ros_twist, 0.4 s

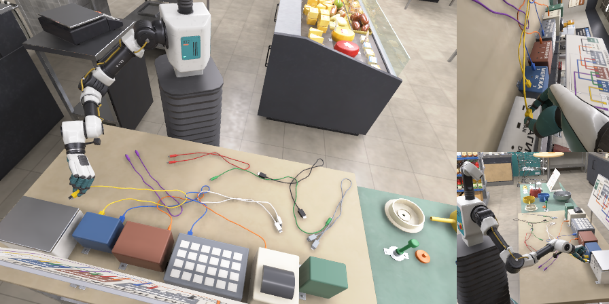R 528 -541 96, 45 -55 -71, 77 64 0, 3, tips 18 34 124, 16 59 126, 6 45 62, -10 43 56, -22 42 51. Base. Camera 1145 -221 910, -61 26 -75, 32 95 7

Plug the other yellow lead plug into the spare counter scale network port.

twist: {linear: {x: -0.009, y: -0.064, z: -0.074}, angular: {x: 0.00, y: 0.00, z: 0.61}}
gripper: {position: 0.000}
thumb: {thumb_x: -0.003, thumb_y: 0.000, thumb_z: 0.001}
index: {index_x: 0.000, index_y: -0.002, index_z: 0.001}
middle: {middle_x: 0.000, middle_y: 0.000, middle_z: 0.000}
ring: {ring_x: 0.000, ring_y: 0.000, ring_z: 0.000}
little: {little_x: 0.000, little_y: 0.000, little_z: 0.000}
cmd_vel: {linear: {x: 0.000, y: 0.000}, angular: {z: 0.000}}
